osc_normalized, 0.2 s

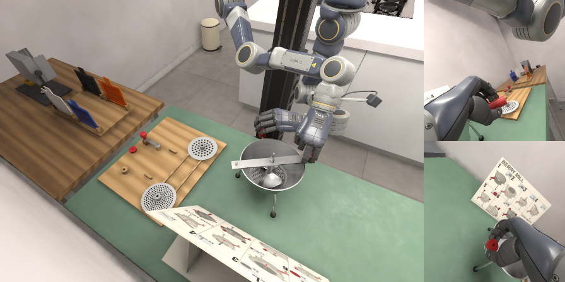R 444 326 173, 1 1 -100, 99 12 1, 21, tips 16 29 125, 24 64 125, 6 66 126, -10 42 56, -22 42 51. L 388 136 143, 22 -72 -66, -51 49 -70, 18, tips 16 -31 124, 21 -63 125, 4 -63 125, -12 -62 122, -28 -61 109. Base. Camera 916 357 710, -49 -43 -76, -60 80 -5

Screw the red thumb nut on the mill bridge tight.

[-0.003, -0.006, -0.006, -0.013, -0.005, 0.343, 0.53, 0.000, -0.046, 0.007, 0.006, 0.031, 0.006, 0.000, 0.037, 0.006, 0.000, 0.000, 0.000, 0.000, 0.000, 0.000, 0.000, 0.000, 0.000, 0.000, 0.000, 0.000, 0.94, 0.000, 0.000, 0.000, 0.000, 0.000, 0.000, 0.000, 0.000, 0.000, 0.000, 0.000, 0.000, 0.000, 0.000, 0.000, 0.000, 0.000, 0.000]
